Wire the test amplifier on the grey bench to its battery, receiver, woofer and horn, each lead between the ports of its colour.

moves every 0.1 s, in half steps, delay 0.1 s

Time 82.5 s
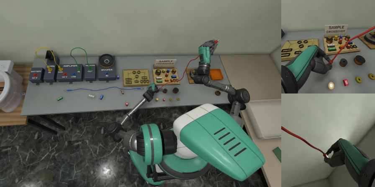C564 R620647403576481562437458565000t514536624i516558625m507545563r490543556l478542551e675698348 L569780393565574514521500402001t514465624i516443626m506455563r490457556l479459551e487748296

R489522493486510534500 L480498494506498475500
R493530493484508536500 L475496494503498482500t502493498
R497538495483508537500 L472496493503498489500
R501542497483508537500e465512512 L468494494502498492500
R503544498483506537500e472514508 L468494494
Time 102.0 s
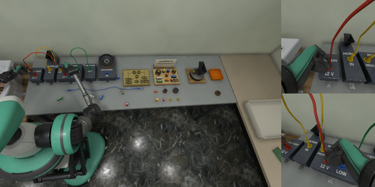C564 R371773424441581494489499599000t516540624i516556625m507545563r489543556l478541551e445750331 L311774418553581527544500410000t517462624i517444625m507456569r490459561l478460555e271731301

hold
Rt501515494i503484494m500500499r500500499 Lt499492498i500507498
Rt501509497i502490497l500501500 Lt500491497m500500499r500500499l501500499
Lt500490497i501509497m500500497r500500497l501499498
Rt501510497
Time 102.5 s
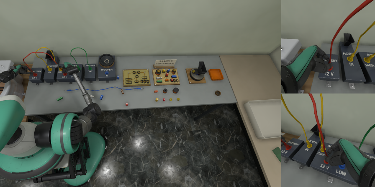C564 R371772424442581493489500599000t515540624i516556626m507545563r490543556l478542551e445750331 L311773418553581526544500410000t516462624i516444625m507456569r490459561l478460555e271731301

R499494498i502489496 Lm500500497r500499497l500499498
Lm500500497l500500498
R499494498
Lm500499498r499499498l500499498
hold
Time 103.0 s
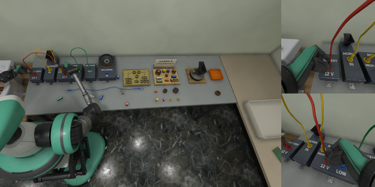C564 R370772424442581493489500599000t514539624i517556626m507545562r490543556l478542551e445750331 L311773418553581526544500410000t516462624i516444625m507455564r490457557l478458551e271731301

hold
R500496500t502509497i501491497m500500501r500499501l501499501 Lt500491497i501507497l500500501
R500498500t501501499i499499499m500499505r500498503l501498503 Lt499499499i500500499m500502503r500502503l501502502
Rt501491500i498508500m500499509r500499505l501498506 Lt499508500i499492500m500503506r500501505l501501505
R503498498t501489500i498511500m500499509r500498506l501498507 Lt499511500i499489501m500501505r500502506l501502505
R515498498t501489500i499511500r500499504 L494492494t499511500i499490501m500500504
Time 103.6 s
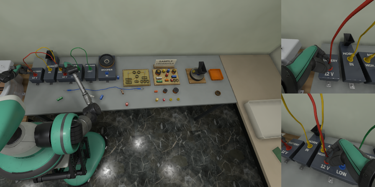C564 R370772424441581494489500599000t514537624i516557625m507544567r490542559l478540554e445750331 L311773418553581526544500410000t516464624i516442624m507457567r490459559l479459553e271731301

R527496498t500494500i499505500m500499503r500500502l500499504 L489482490t500506500r500500502
R537492499t500498500m500500502r500500502l500500502 L484472486t500501500i500499500m500500502r500500502l500500502
R543492494r500500502 L487470482m499500502r500500502l500500502e479476485
R541492482r500500502 L490470473m499500502r500500502
R535490465r500500502 L498474459m500500502r500500502l500500501
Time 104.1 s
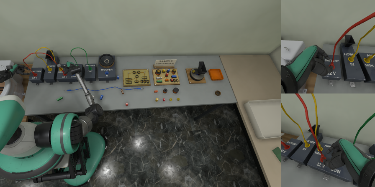C564 R377770423441581494489500599014t515527624i515567626m507544574r490541564l478539560e450750330 L308768415553581526545500410014t515473624i515433625m507457571r490459564l478461558e268727298

R530482439 L507476435m500500502l501500501
R532478415502500499500r500499501 L515476413501502502500
R543478405503500493500 L522478406501504509500
R556480411506502487500 L524482413501506516500
R566488436510502478500 L518492435500508523500
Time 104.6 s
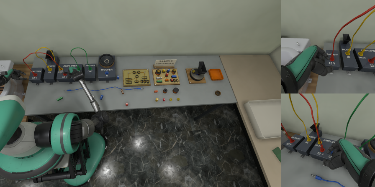C564 R386766407443582495490499599014t515527624i515567626m507544574r490540566l478539560e462755318 L310762398551582526544502410013t515473624i515433625m506457574r490459566l479461559e260718285

R570494461513504471500e563482466 L511500460501510532500
R569500483515504467500e555478478 L505506481501512537500
R570502495515504467500 L502508492501512537500
R567504498515504467500 L502510496503512536500
R565504502517504466500 L503510498503512536500
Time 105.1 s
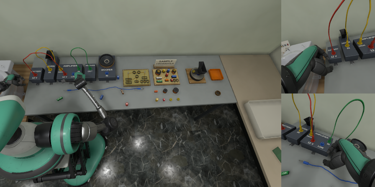C564 R405764398464593507492489599014t515527624i515567626m507544574r490540566l478539560e476751309 L311762388529593524534514407013t515473624i515433626m506457574r490459566l479461559e258714282

R563504503517504466500 L503510498503512536500
R563504503515506467500 L502512499501512537500
R563506503516506469500 L502512499501510537500
R560506503514504470500 L503512501502510534500
R548504501511502477500 L502508499501508525500
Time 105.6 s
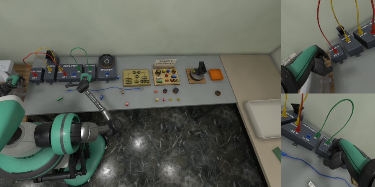C564 R422766399493597522492477597014t515527624i515567626m507544574r490540566l478539560e485747304 L311766387501597525518524405013t515473624i515433625m506457574r490459566l479461559e260719285

R531502500508502483500 L502506499501506516500
R514502501 L500502500501502509500
hold
hold
hold
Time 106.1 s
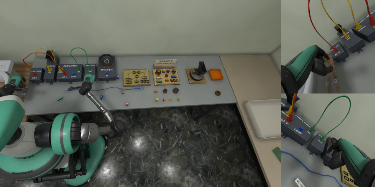C564 R430766400506596528490472596014t515527624i515567626m507544574r490540566l478539560e488744302 L311767387488596526510527404013t515473624i515433625m506457574r490459566l479461559e261722287

hold
hold
R500502500
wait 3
R499500498
B500495500
B500485500
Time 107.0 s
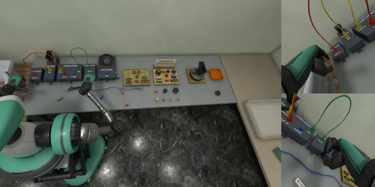C564 R430767399506596528490472596014t515527624i515567626m507544574r490540566l478539560e488745301 L311767387489596526510527404013t515473624i515433625m506457574r490459566l479461559e262722287

B501473500
B501462501
B501453501
B501446501
B501443501
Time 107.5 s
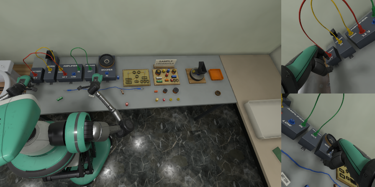C564 R447767402506596528490472596014t515527624i515567626m507544574r490540566l478539560e502745303 L328767389488596526510527404013t515473624i515433625m506457574r490459566l479461559e276722288

B501441501
B501442501
B501444501
B501450501
B501457500
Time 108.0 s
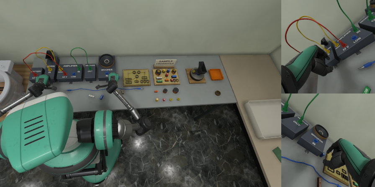C564 R476767406505596528489472596014t515527624i515567626m507544574r490540566l478539560e532745307 L357767393488596526511527404013t515473624i515433625m506457574r490459566l479461559e305722292

B500467500
B500477500
R494498499 B500488500
hold
hold
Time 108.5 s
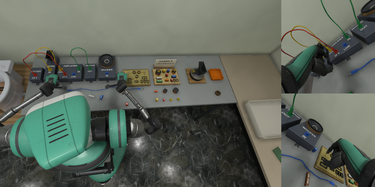C564 R490767407505596528489472596014t515527624i515567626m507544574r490540566l478539560e547745309 L370767394488596526511527404013t515473624i515433625m506457574r490459566l479461559e321722293

hold
hold
hold
hold
hold
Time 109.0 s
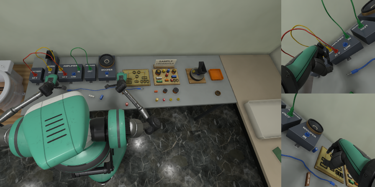C564 R489767407505596528489472596014t515527624i515567626m507544574r490540566l478539560e547745309 L370767394488596526511527404013t515473624i515433625m506457574r490459566l479461559e321722293

hold
R509504499500502496500t500504500i500495500 L502504499498500504500
R522510498498504489500t500504499i500495499 L509512499496498509500
R543522497495506480500t501511497i502489497m500500498r500501498l501500498 L516522499492496517500
R559532497491508475500t500501500i500498500m499500500r500501500l501500500 L521532499487496525500
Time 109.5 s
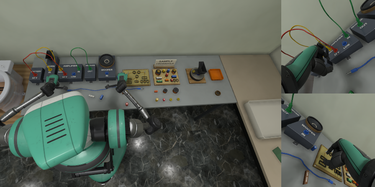C564 R492768407511596527490474596008t515530624i515562625m507544574r490540566l478539560e548744309 L371769394484596524510526404013t515473624i515433625m506457574r490459566l479461559e322723295

R569536497491510470500t500507498i501493498m500500499r500500499l500500499 L522536501485496528500
R572538498492510468500t501512496i502487495m500500497r500500497l500500498 L523538500484494531500
R572538498491510466500t500498500i500501500m500500501r500500501l500500501 L525540499484494531500
R571540496491510466500t500501500i500499500m500499500r500500499l501500500 L527540498484496531500
R573538497491510466500t499492503i498510503m500500502r500500502l500500502 L525540499484496531500
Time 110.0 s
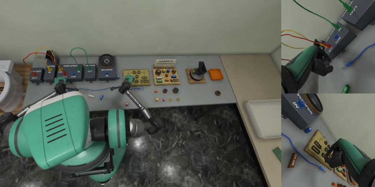C564 R513779406541590517493485599000t516536622i516555623m506543573r490540565l479539559e551741309 L376779393456590509509514401013t515473624i515433625m506457574r490459566l479461559e334737308

R573538497491510466500i499507502m500500501 L525540499484494531500
R571538496492510468500 L525540499486494530500
R564536498491510470500 L523536500486496527500
R550526497493508476500 L516528499489498521500
R532516499498504485500e501496506 L511518498492498514500
